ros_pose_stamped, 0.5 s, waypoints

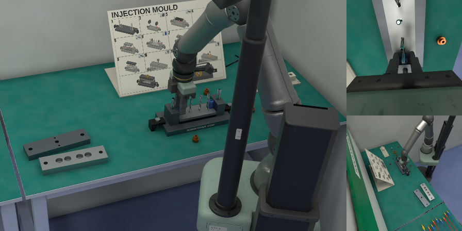R 340 315 64, 0 0 -100, -88 -48 0, 25. Base. Camera -1151 245 1173, 79 5 -61, 11 -99 7
pose: {position: {x: 0.3397, y: 0.3146, z: 0.0638}, orientation: {x: 0.860, y: -0.510, z: 0.002, w: 0.001}}
gripper: {position: 0.0246}
base: {forward: 0.0000, left: 0.0000, turn_left: 0.000}

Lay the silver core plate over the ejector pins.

pose: {position: {x: 0.3212, y: 0.3367, z: 0.1487}, orientation: {x: 0.927, y: -0.375, z: 0.002, w: -0.001}}
gripper: {position: 0.0646}
base: {forward: -0.0001, left: 0.0003, turn_left: 0.000}
